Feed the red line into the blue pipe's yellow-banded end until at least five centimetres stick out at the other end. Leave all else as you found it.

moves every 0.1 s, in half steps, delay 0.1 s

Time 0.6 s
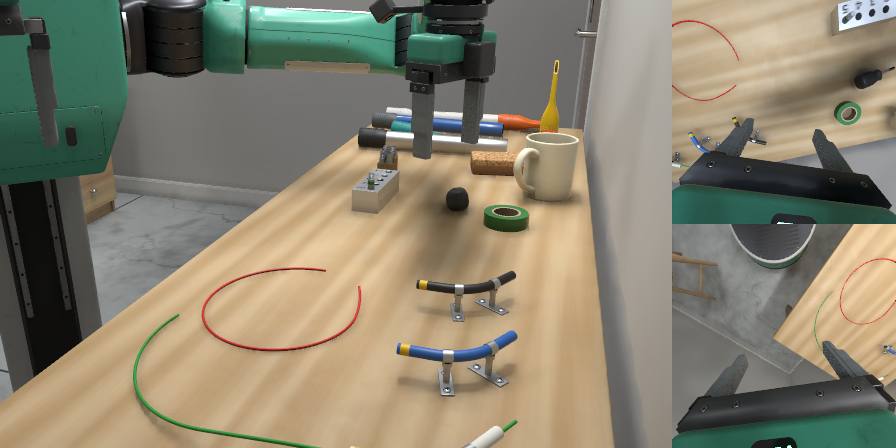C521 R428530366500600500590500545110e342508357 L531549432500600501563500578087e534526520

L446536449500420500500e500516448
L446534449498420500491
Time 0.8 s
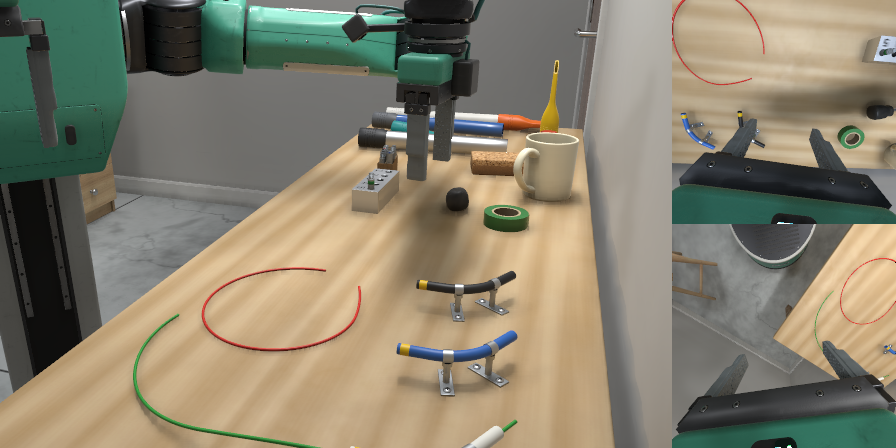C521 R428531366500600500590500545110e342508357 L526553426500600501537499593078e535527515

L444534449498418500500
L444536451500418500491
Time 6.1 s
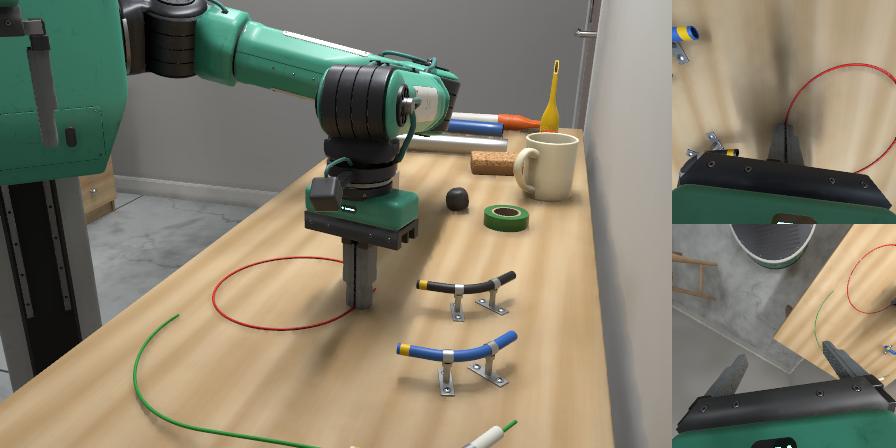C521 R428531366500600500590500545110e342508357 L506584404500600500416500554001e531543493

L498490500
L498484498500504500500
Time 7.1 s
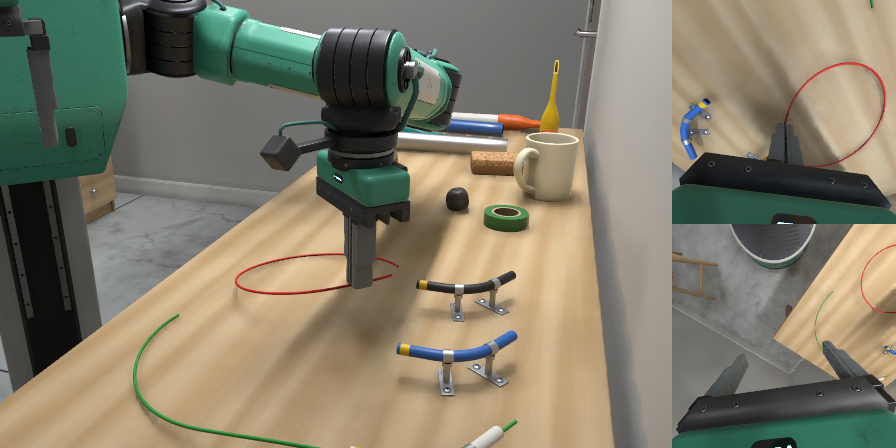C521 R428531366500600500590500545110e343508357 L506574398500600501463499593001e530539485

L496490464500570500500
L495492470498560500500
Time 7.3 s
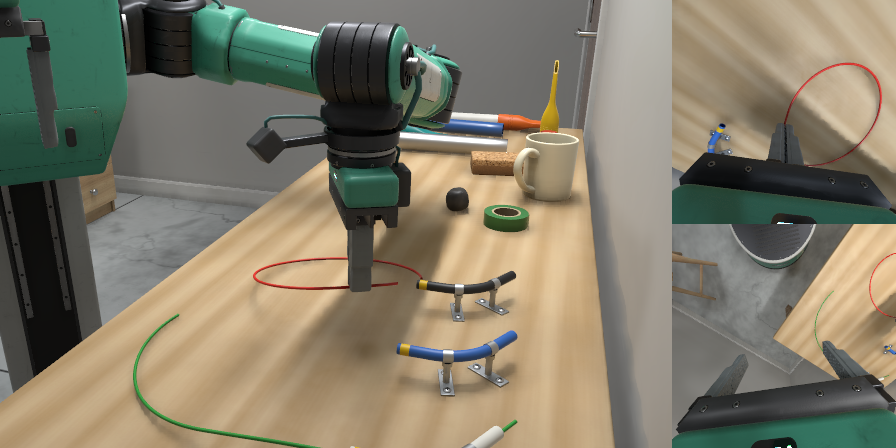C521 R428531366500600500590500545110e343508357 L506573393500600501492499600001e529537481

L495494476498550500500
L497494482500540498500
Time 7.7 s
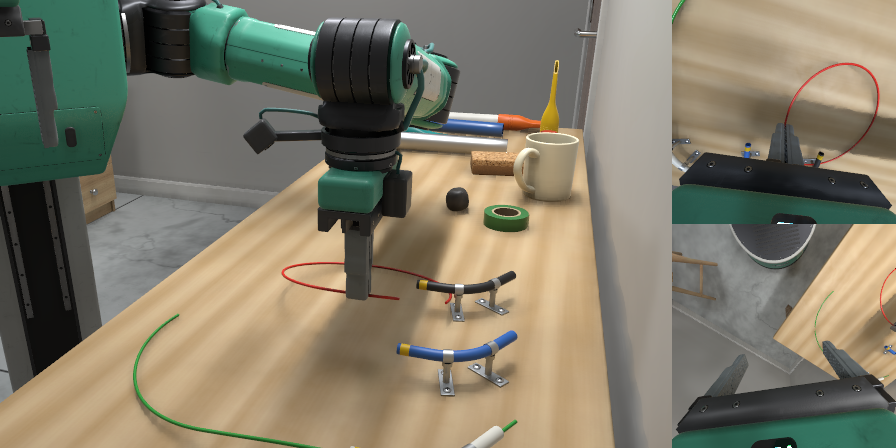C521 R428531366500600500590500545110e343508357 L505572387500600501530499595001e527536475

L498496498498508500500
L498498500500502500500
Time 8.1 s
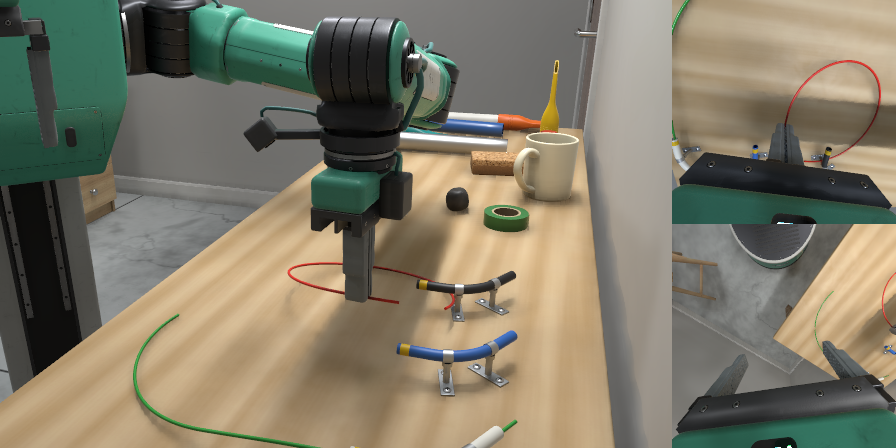C521 R428531366500600500590500545110e343508357 L505572386500600500538500593001e527536474

hold
L492504490
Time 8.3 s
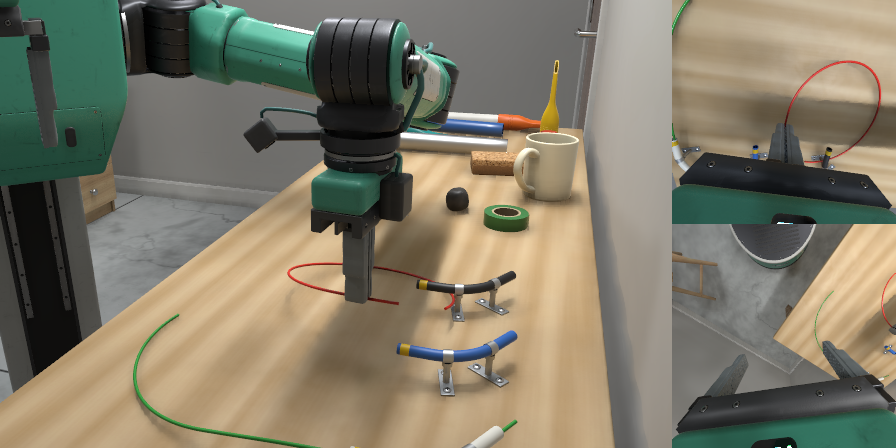C521 R428531366500600500590500545110e343508357 L505572386500600500538500593001e527536474

L489510475
L486516465
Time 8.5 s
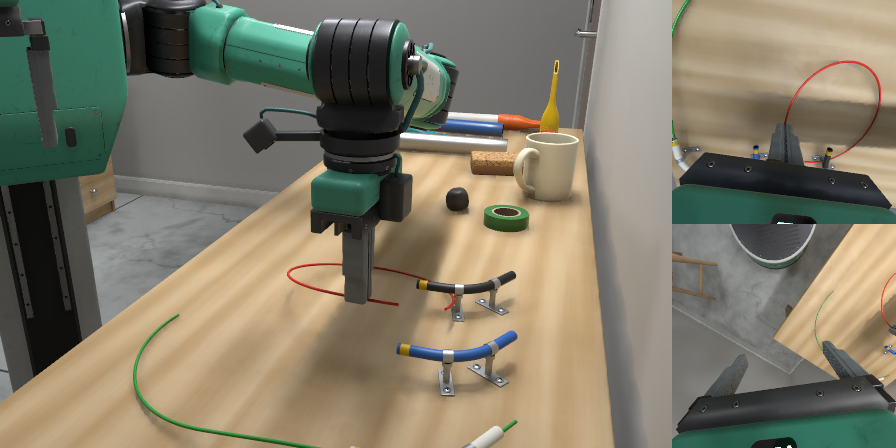C521 R428530366500600500590500545110e342508357 L505572385500600500538500593001e526536473

L484518463
L487514471
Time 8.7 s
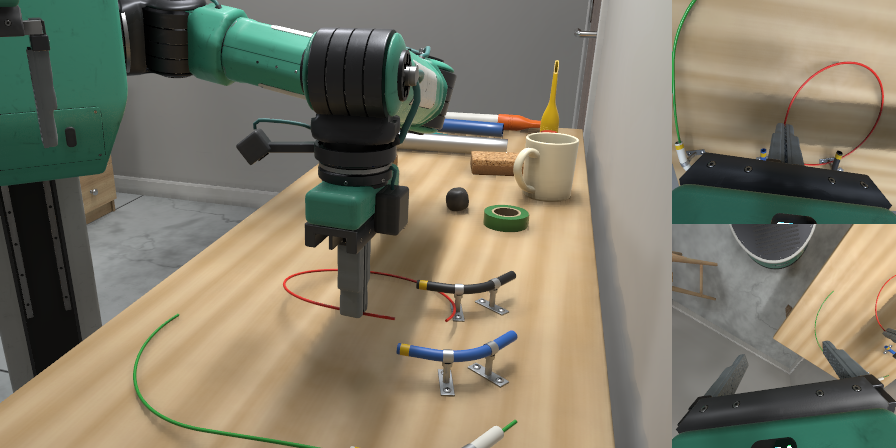C521 R428531366500600500590500545110e343508357 L504574381500600501538500593001e524537470

L493508482
L499504488
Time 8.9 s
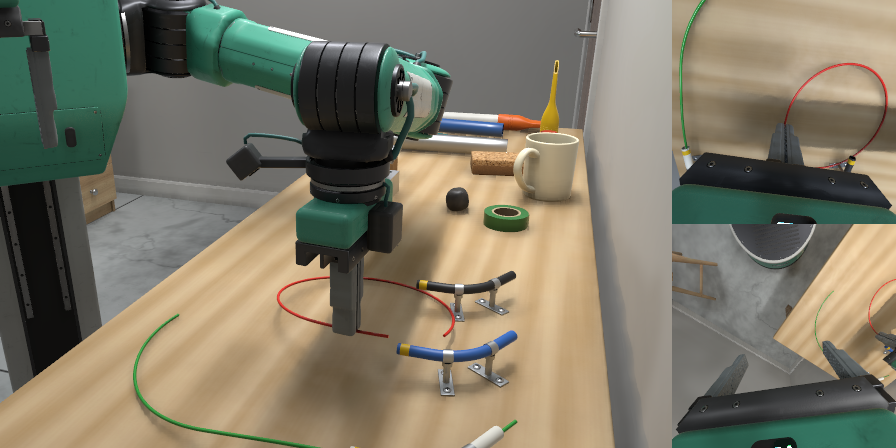C521 R428531366500600500590500545110e343508357 L502576377500600501538499593001e523538466

L502502490
L508498492
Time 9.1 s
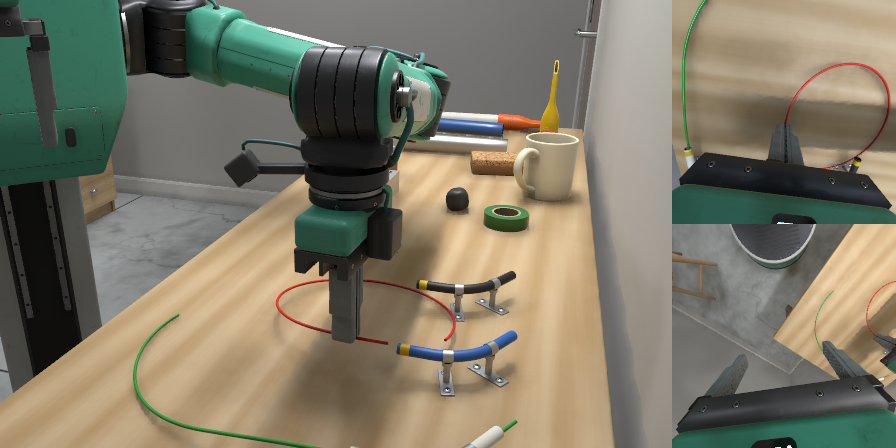C521 R428531366500600500590500545110e343508357 L502577376500600501538500593001e522538465

L512498495
L518498495
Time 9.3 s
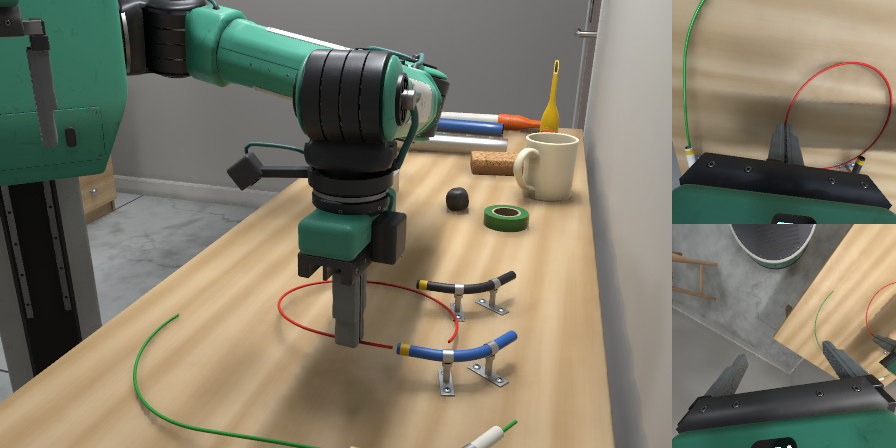C521 R428531366500600500590500545110e343508357 L504577375500600501538500593001e522538465

L520498495
L520496495
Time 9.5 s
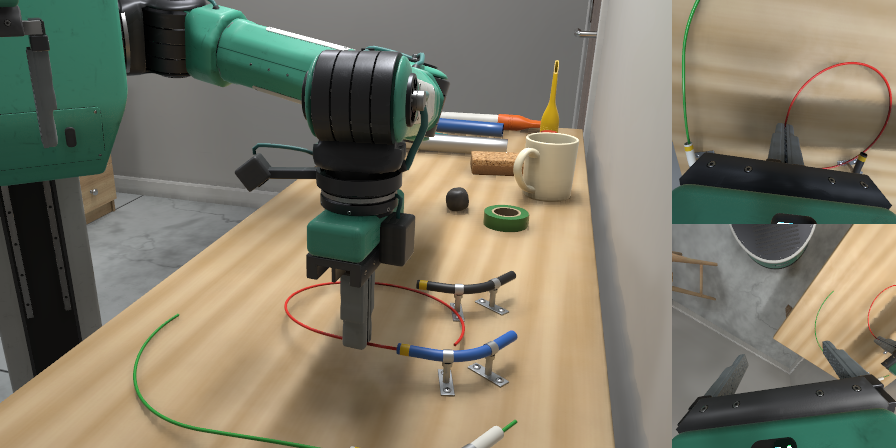C521 R428531366500600500590500545110e342508357 L506577374500600501538500593001e522538464

L518496495
L512496497
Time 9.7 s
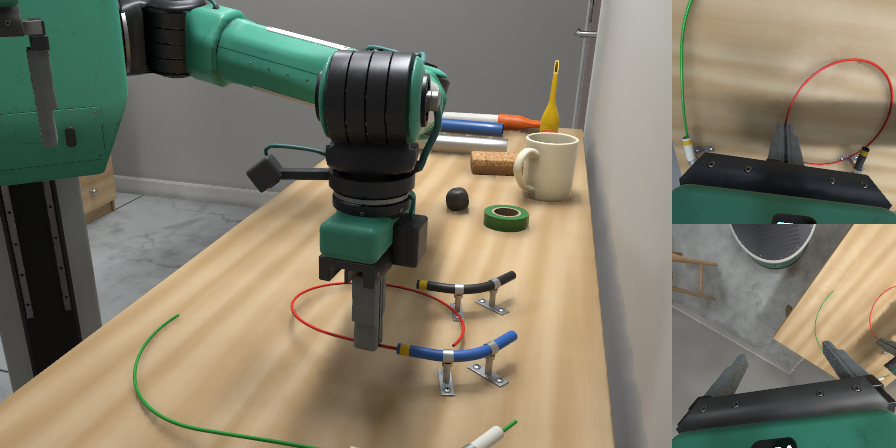C521 R428531366500600500590500545110e342508357 L508577374500600501538500593001e522538464

L504498498500500500519
L500498500
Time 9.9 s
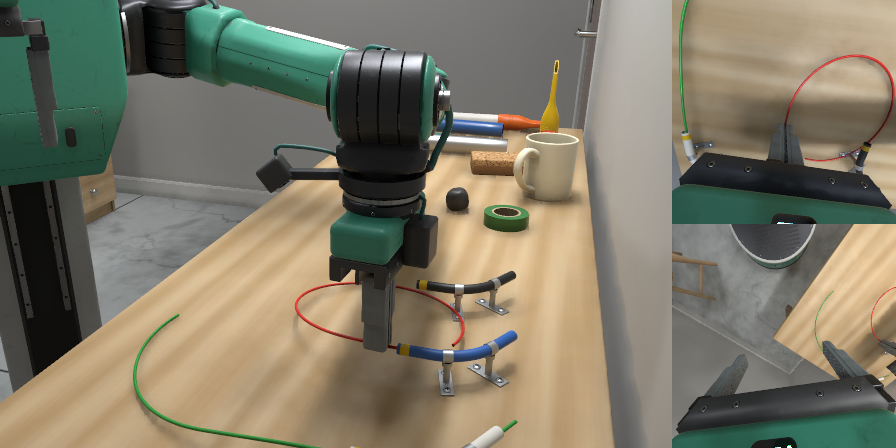C521 R428531366500600500590500545110e342508357 L510577373500600501538500593001e522537464

hold
hold
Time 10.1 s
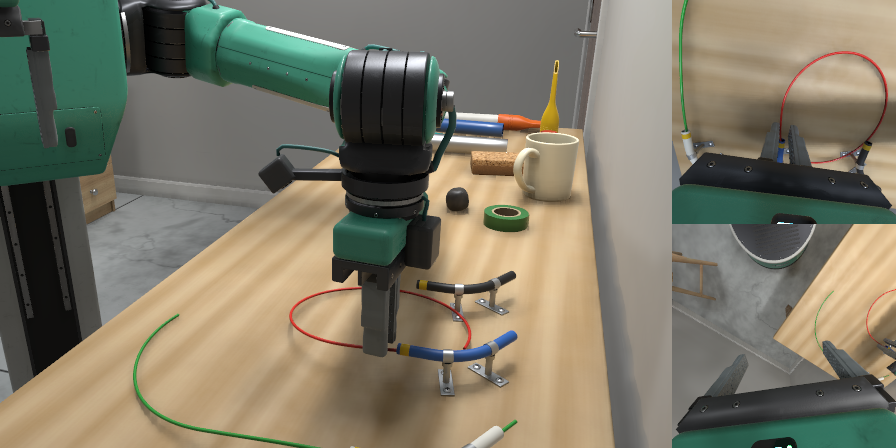C521 R428531366500600500590500545110e342508357 L510577373499600501538500593020e521537464

hold
hold
L474512503500496498504e496504496
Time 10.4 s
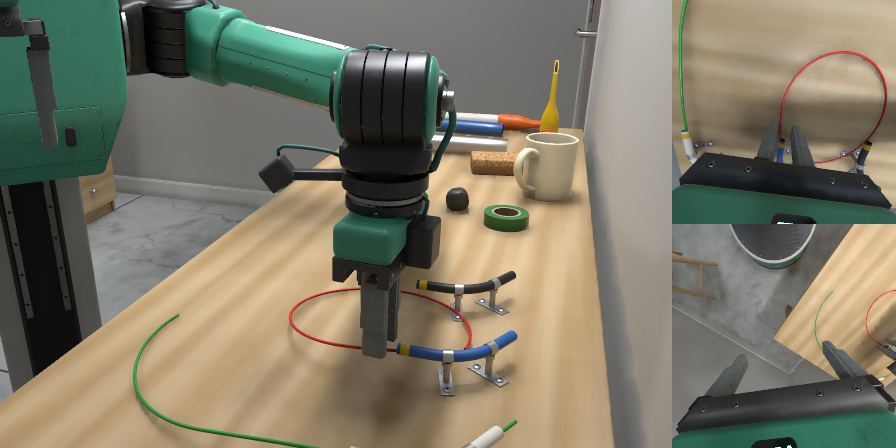C521 R428531366500600500590500545110e343508357 L510577373499600501538500593020e521537464

L448524508500498498500e494514496
L433520523500536500500e500512504
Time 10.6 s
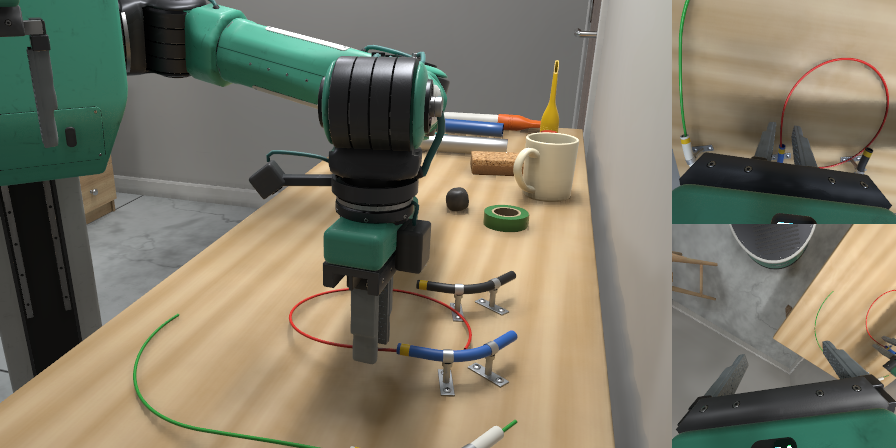C521 R429531366500600500590500545110e343508357 L506579373500600501536499593024e521537464

L432510537500576500500
L444506541500586500500
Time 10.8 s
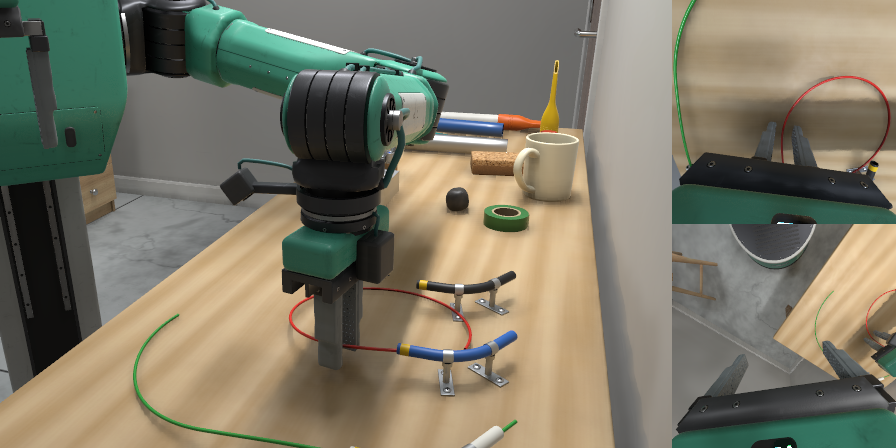C521 R428531366500600500590500545110e343508357 L499581376500600501553499585024e521539464

L458504538500574502500
L477502527500548502500
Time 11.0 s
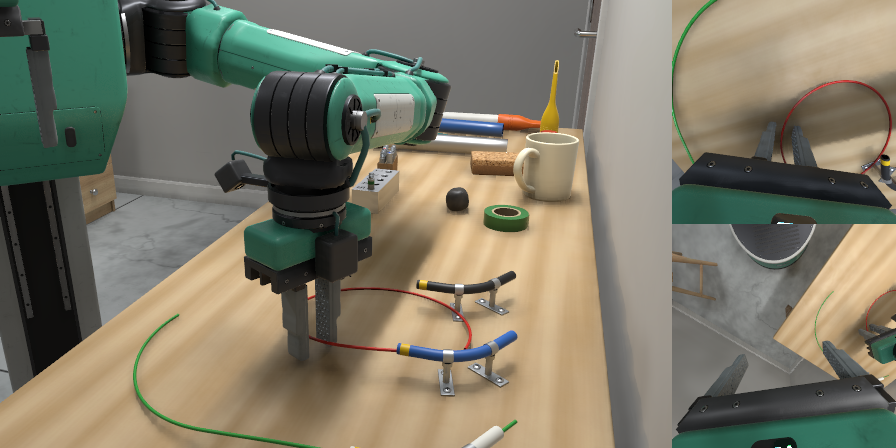C521 R428530366500600500590500545110e342508357 L494582380501600500577499564024e523539467

L489500516500524500476
L494498506502510500500
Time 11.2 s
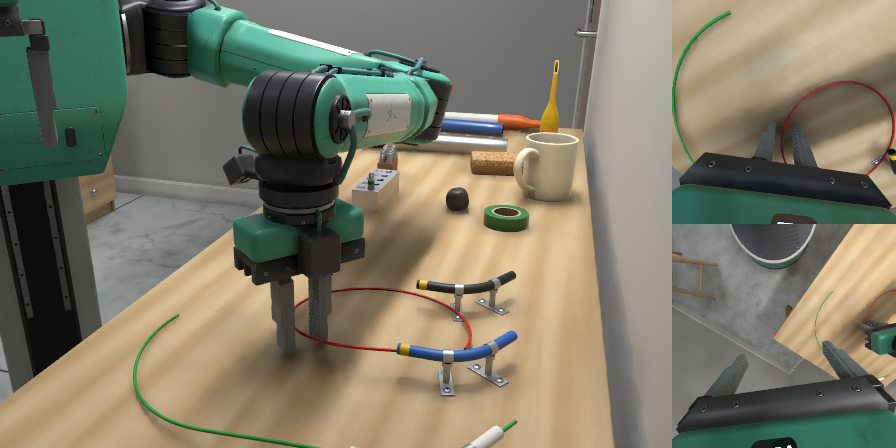C521 R428531366500600500590500545110e343508357 L492582383500600500586500552024e523540469

hold
L498498502
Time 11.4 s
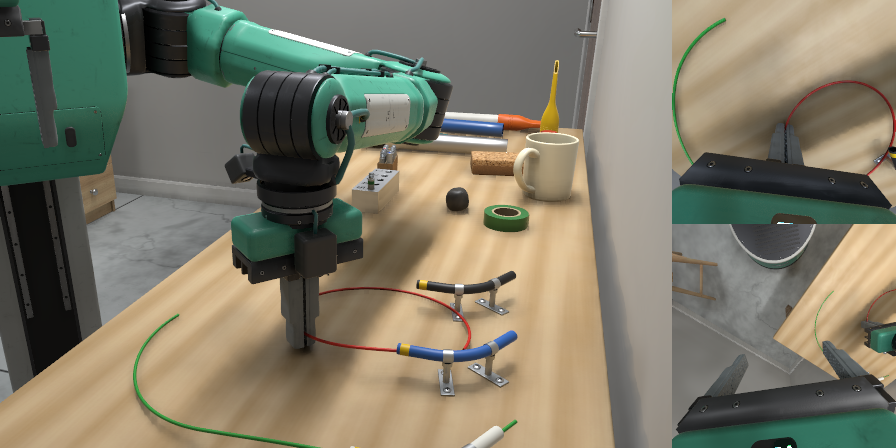C521 R428531366500600500590500545110e343508357 L492582383500600501587500549000e524540469

L500498500500496500500
L506496492498482500500
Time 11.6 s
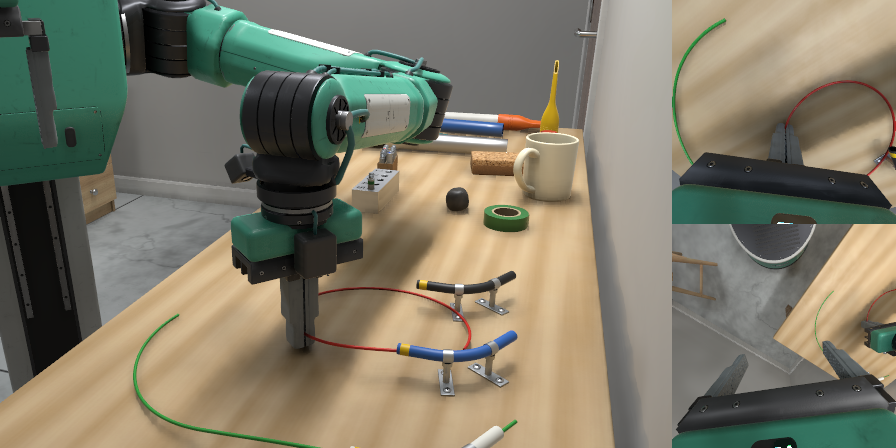C521 R428531366500600500590500545110e343508357 L492582383500600501587500550000e524540469

L513494481500466500500
L525494471500446500500
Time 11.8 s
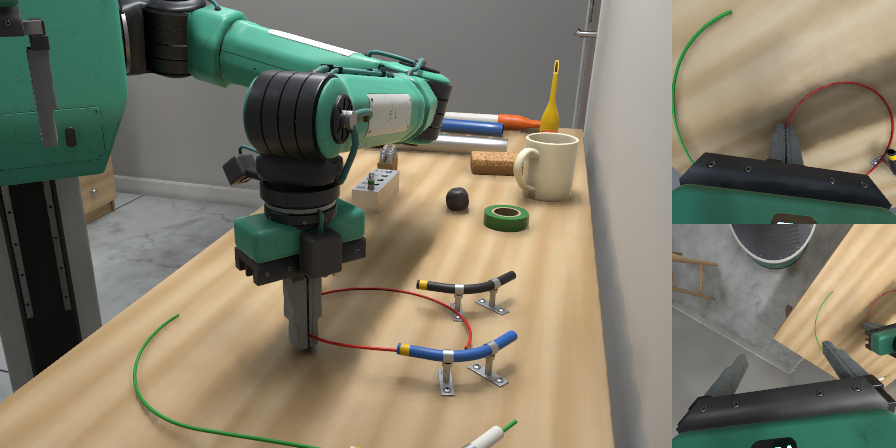C521 R428531366500600500590500545110e343508357 L493582382500600500582500557000e523540469

L538492464500434500500e489494477
L547490470500436500500e493490482
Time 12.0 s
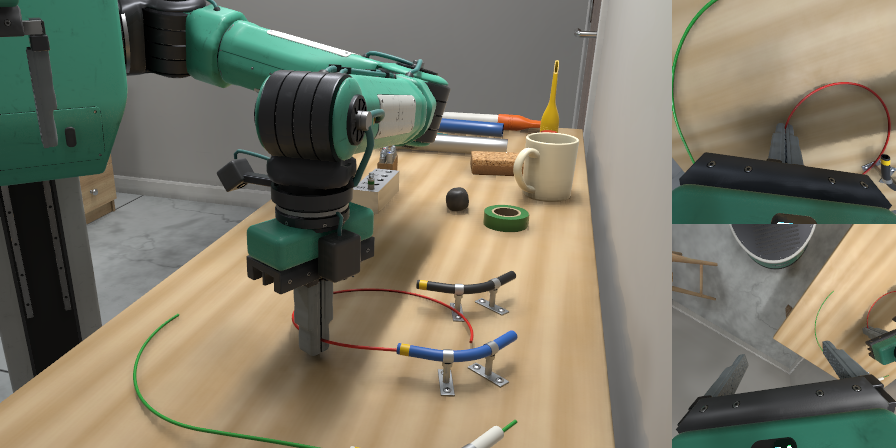C521 R428531366500600500590500545110e343508357 L496582378500600501567500574000e522540467

L551490476500446498500
L545492486498466498500
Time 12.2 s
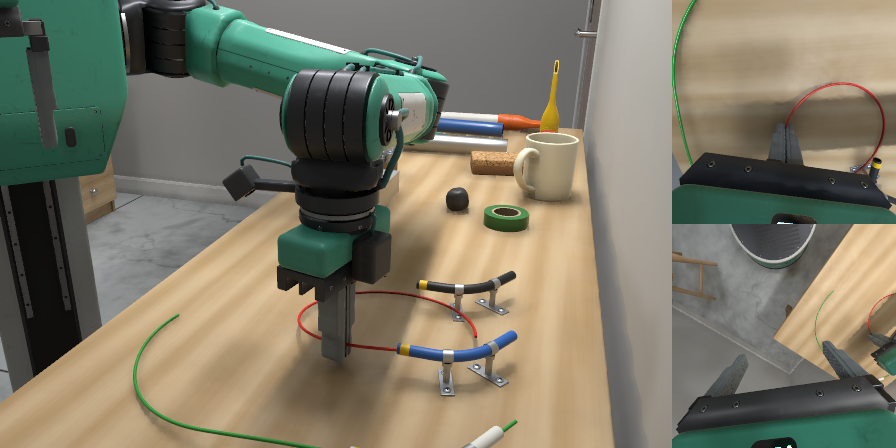C521 R428531366500600500590500545110e343508357 L502581375499600501548499588000e522539465

L534492492498484500500
L522494497
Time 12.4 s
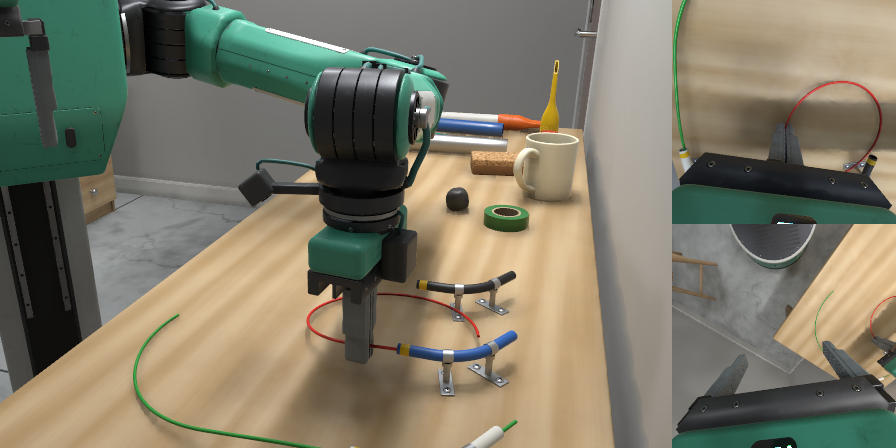C521 R428531366500600500590500545110e343508357 L506580374500600501539500592000e521538464

L510496498500500498522
hold
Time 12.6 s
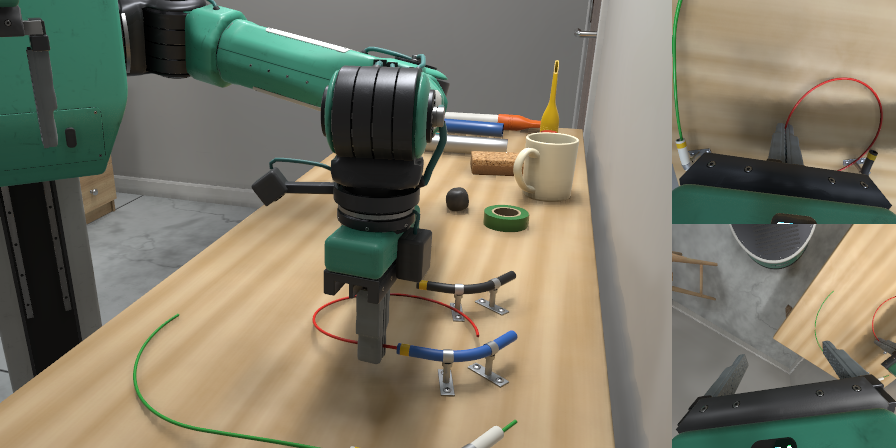C521 R428531366500600500590500545110e343508357 L508580373499600500538500593002e522538464

hold
hold
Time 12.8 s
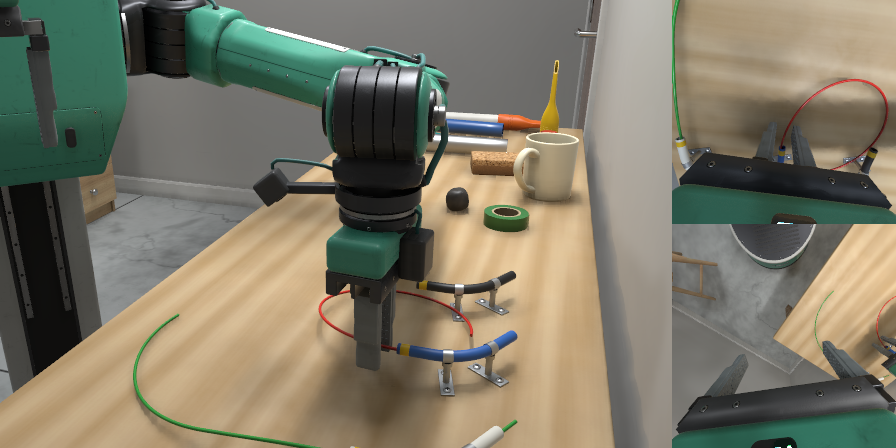C521 R428531366500600500590500545110e343508357 L509580373500600501538499592023e521538464

hold
hold
L483498515500536500500
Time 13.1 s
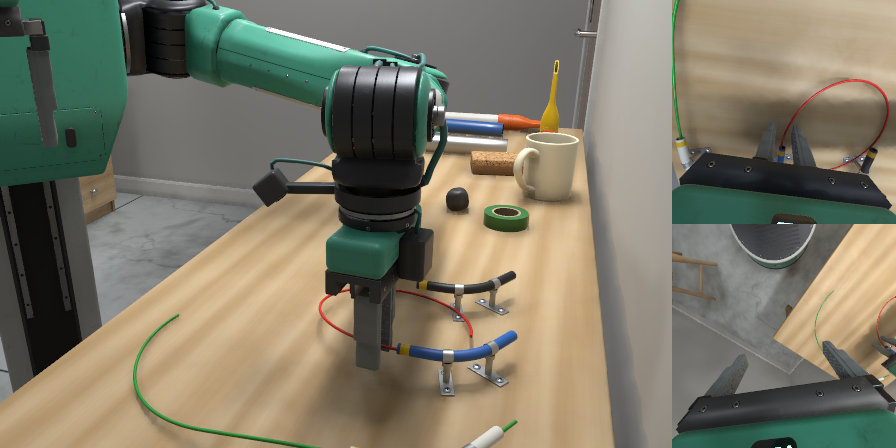C521 R428531366500600500590500545110e343508357 L509580373500600501538499592023e521538464

L469500531500574500500
L456500548500588500500
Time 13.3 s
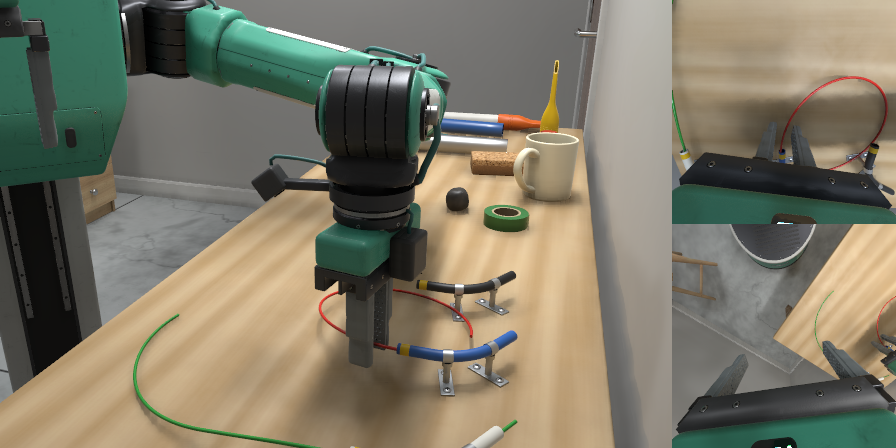C521 R428531366500600500590500545110e343508357 L507580375500600501554499584023e522538465

L451500560500586500500e518496537
L459500558500578500500
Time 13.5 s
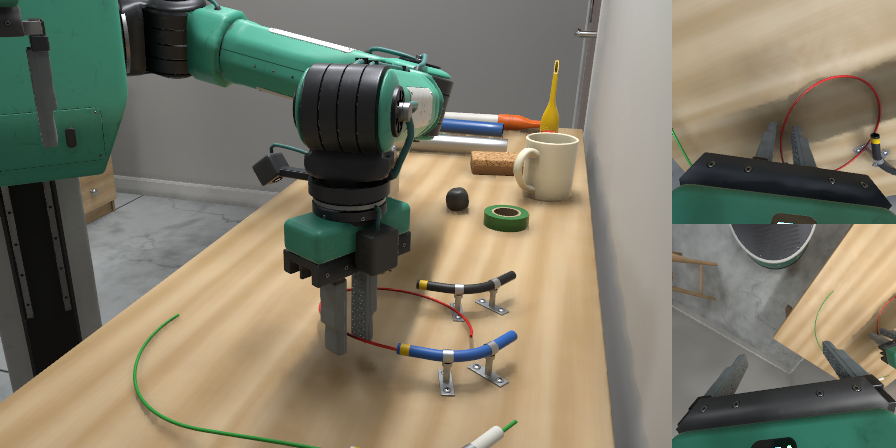C521 R428531366500600500590500545110e343508357 L502580381500600500579500561023e524539468

L474500549500566502500
L484500533502544502500
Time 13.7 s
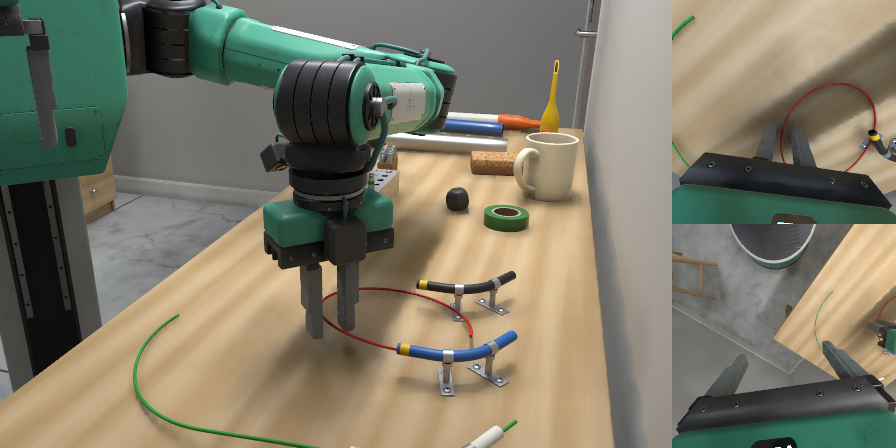C521 R428530366500600500590500545110e342508357 L498580386501600500593500537023e526538473

L493498518502524500478
hold
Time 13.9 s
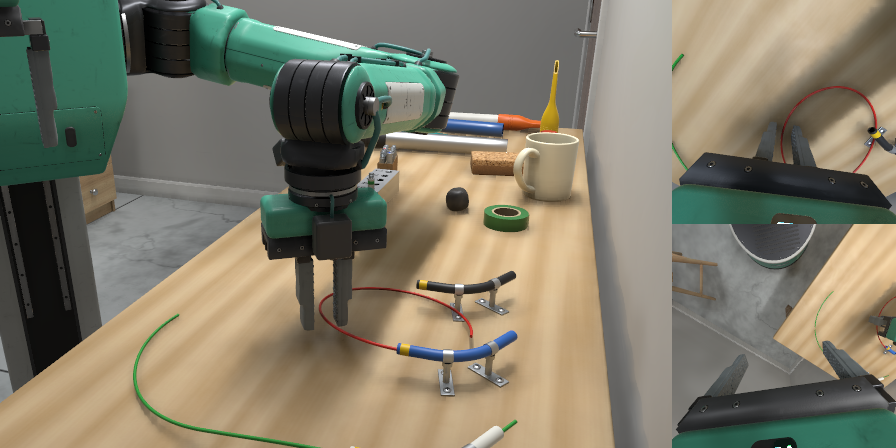C521 R428531366500600500590500545110e342508357 L497581389500600500597500524023e527538476

L498498502500502500500
hold
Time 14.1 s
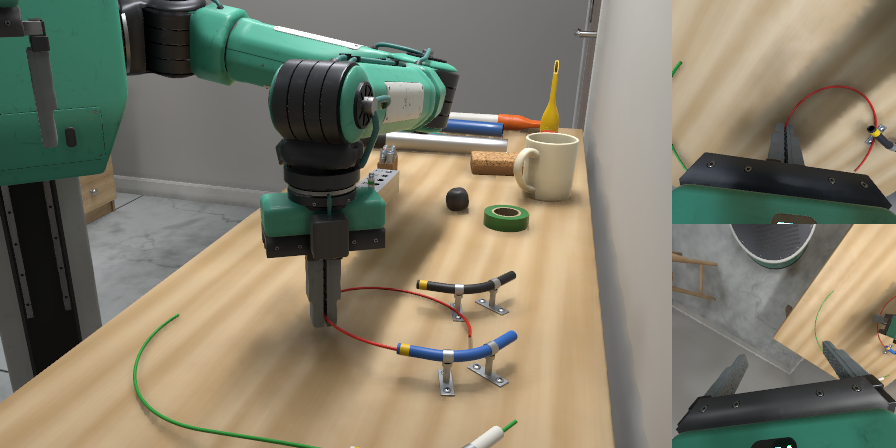C521 R428531366500600500590500545110e343508357 L497581390500600501598500521001e527538476

L498498500500496500500
L500496490500482500500
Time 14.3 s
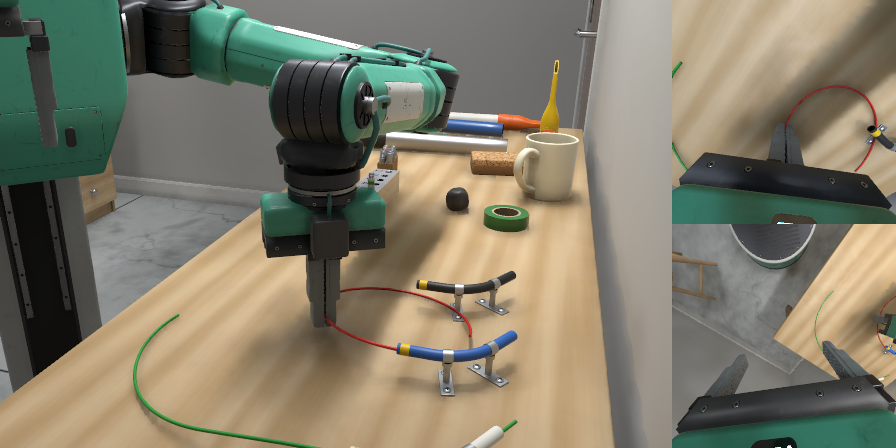C521 R428531366500600500590500545110e343508357 L497581390500600500598500521001e527538477

L507496476500464500500
L516496461500442500500
